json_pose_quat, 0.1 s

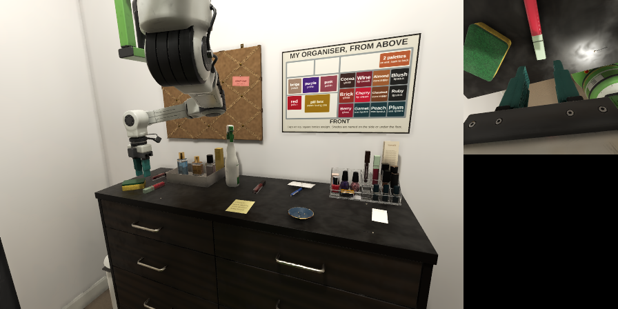R 599 446 90, 0 0 -100, -9 -100 0, 39. Base. Camera -86 -313 361, 88 43 -22, 43 -90 -5
{"arm": {"position": [0.599, 0.446, 0.090], "rotation": [0.002, 0.999, -0.046, 0.002], "gripper": 0.039}, "base": [0.000, 0.000, 0.000]}

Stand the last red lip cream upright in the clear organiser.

{"arm": {"position": [0.600, 0.446, 0.076]}}
